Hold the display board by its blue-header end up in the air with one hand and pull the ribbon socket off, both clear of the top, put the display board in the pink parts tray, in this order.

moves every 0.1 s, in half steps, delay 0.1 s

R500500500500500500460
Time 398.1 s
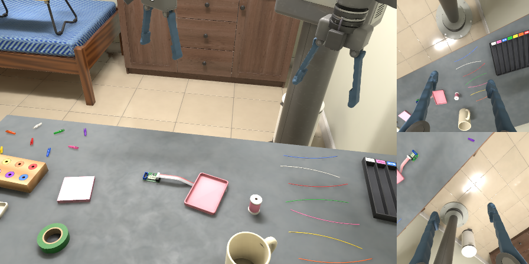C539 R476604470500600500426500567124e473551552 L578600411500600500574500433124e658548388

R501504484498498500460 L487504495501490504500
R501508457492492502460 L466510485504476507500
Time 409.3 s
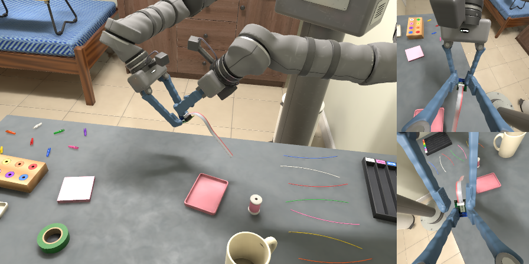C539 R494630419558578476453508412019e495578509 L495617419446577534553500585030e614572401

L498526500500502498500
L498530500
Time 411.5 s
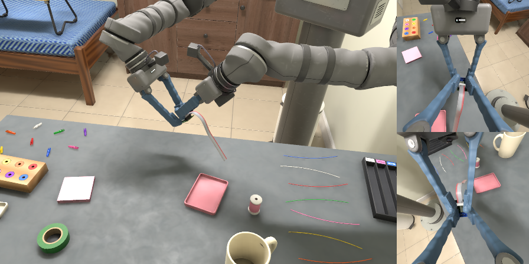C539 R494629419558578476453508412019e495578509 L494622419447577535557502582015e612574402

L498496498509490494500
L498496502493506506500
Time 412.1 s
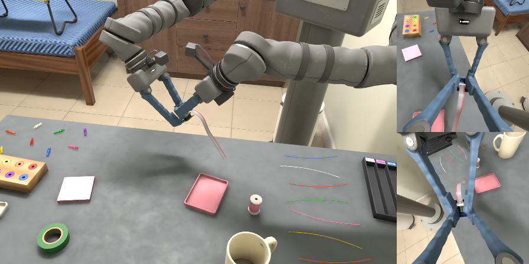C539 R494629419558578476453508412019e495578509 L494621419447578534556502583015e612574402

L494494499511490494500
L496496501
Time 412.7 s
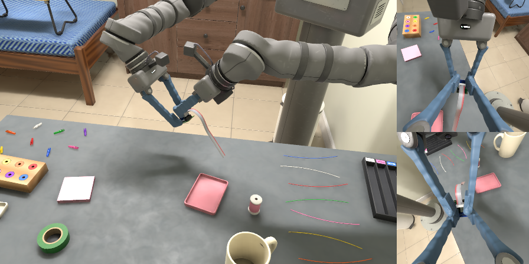C539 R494630419558578477453508412019e495578509 L493620419447577535554499584015e611573403

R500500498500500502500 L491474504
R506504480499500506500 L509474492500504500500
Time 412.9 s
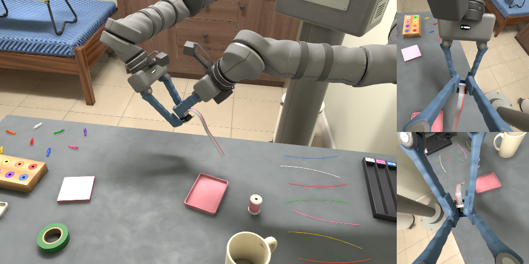C539 R494630419558578477453508412019e495578509 L493620420447577535554499584015e611573403

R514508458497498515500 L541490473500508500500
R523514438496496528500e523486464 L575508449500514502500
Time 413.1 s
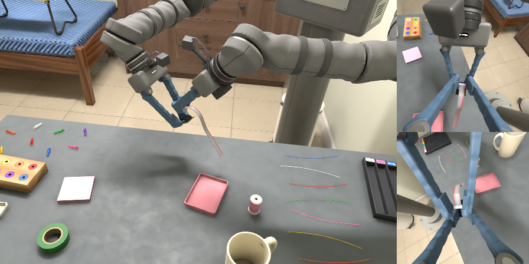C539 R494630418556579476453507412019e495578508 L493617419448577536555499584017e610572403

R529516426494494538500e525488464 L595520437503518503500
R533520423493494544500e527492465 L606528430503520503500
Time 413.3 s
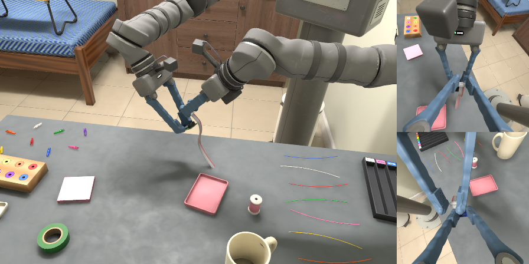C539 R496631412550583476454503411019e498577505 L500618415448577538558499581009e615572400

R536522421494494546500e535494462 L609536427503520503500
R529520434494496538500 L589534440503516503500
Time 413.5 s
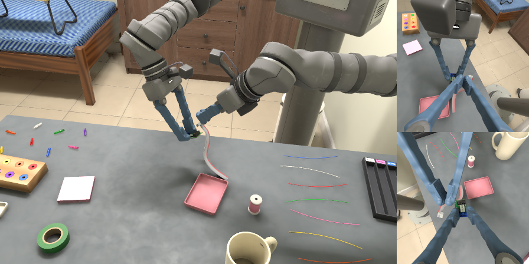C539 R499633406540589476456495410019e500576501 L509620409450576541563499578000e622574398

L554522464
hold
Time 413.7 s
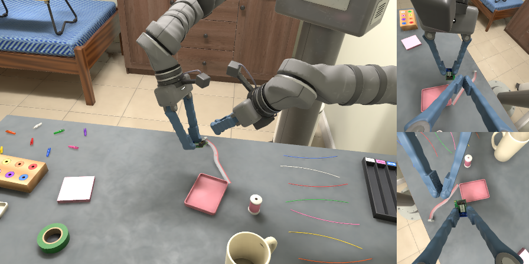C539 R502635400529592475458489410019e503575498 L517623403451575544566500575000e629576396

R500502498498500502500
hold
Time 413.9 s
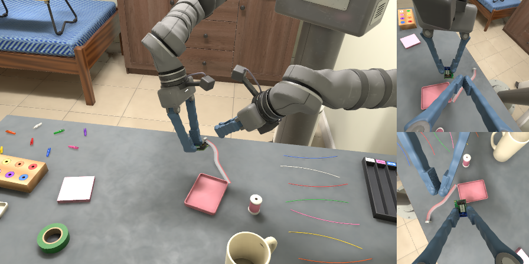C539 R502635399528593474458487410019e504575497 L518624403451575545567500574000e631577396

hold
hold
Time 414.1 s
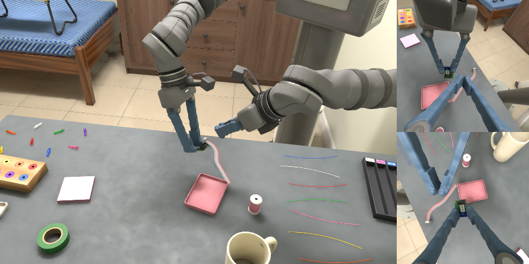C539 R502635399527593474458487410019e504576497 L518624403451575545567499574000e631577396

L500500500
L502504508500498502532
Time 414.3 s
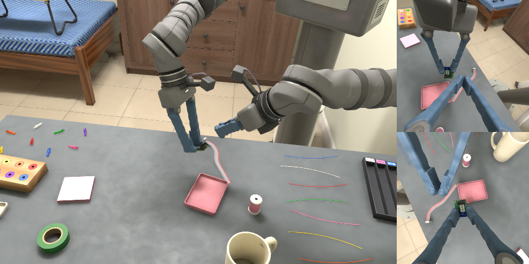C539 R502635399527593474458487410019e504576497 L518624403451575545567499574000e631577396

L504514528501496504500
L502530555500492508500
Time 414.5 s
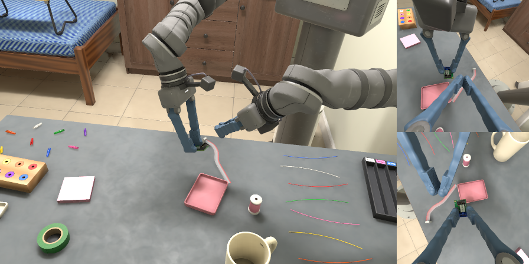C539 R502635399527593474458487410019e504576497 L518624403451575545567500575000e631577396

L492548577501490512500
L481562590501488516500
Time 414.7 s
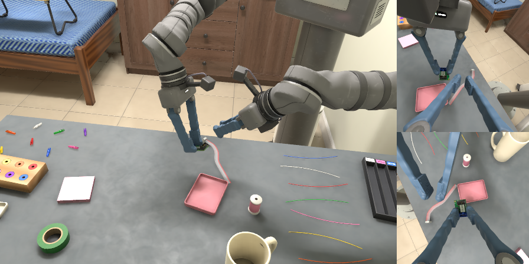C539 R502635399527593474458487410019e504576497 L518627408448574543565501576023e634579396

L468572591502486518500
L463576586502486518500
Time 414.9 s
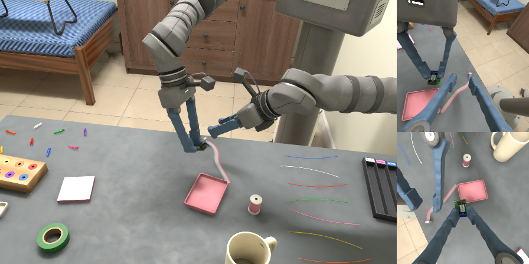C539 R502635399527593474458487410019e504576497 L517633416443571542562504578032e636584397

L463578574502488518500
L468574558503490514500
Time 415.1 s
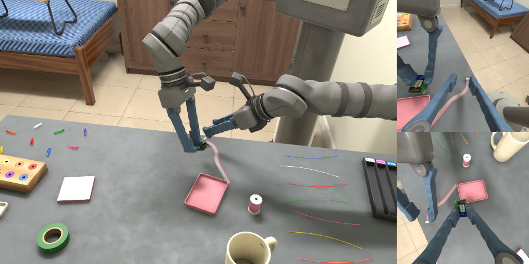C539 R502635399527593474458487410019e504576497 L512641425437567539558507581032e637593402

L472568543
L480558529
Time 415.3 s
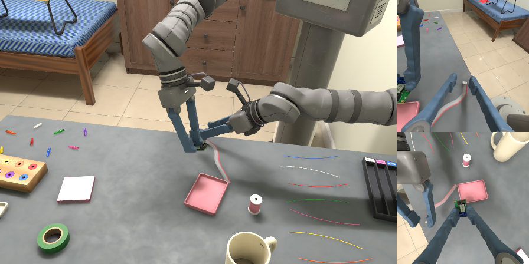C539 R502635399527593474458487410019e504576497 L510646428434565538556508582032e637596403

L487548517
L493534508
